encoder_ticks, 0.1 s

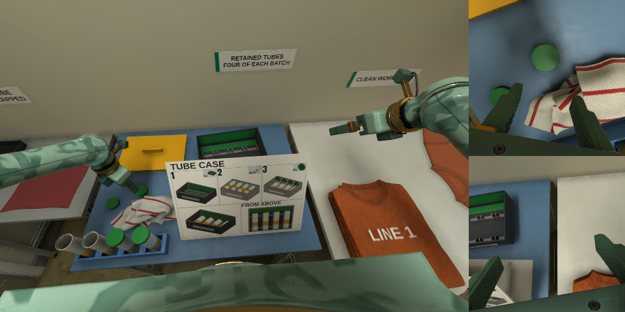R joints 7 59 -1 124 82 -91 46, 441 -361 333, 57 14 -81, 20 -98 -2, 110. L joints 65 51 -99 81 96 -68 21, 437 345 102, 0 -1 -100, -54 -84 1, 58. Torso joints 508. Base. Camera 96 -6 716, 58 -5 -81, -8 -100 0
2129,2721,2033,3458,2984,1015,2577,110,2789,2624,917,2969,3138,1270,2289,58,508,0,0,2048

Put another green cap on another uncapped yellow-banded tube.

2127,2721,2035,3458,2984,1016,2576,110,2770,2593,923,2907,3137,1295,2290,58,509,0,0,2048
